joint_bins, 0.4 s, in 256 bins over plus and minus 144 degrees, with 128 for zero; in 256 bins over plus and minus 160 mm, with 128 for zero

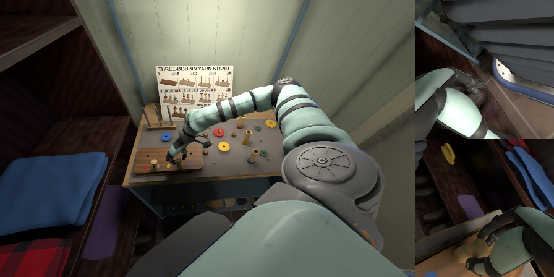R joints 64 65 -81 111 106 -43 -23, 397 -142 911, 1 -1 -100, 11 99 -1, 27, tips 13 20 105, 18 59 105, 3 59 105. L joints -16 14 -32 42 -36 3 38, 39 247 466, -25 13 -96, -85 44 28, 81, tips 13 10 103, 18 -89 104, 3 -90 105. Torso joints 311. Base. Head -36 48. Camera 86 -46 1435, 50 -39 -77, -58 -81 4

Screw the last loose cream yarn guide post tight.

130 118 131 113 154 96 95 86 128 128 128 128 128 128 128 128 128 128 128 128 128 128 128 128 255 128 128 128 128 128 128 128 128 128 128 128 128 128 128 128
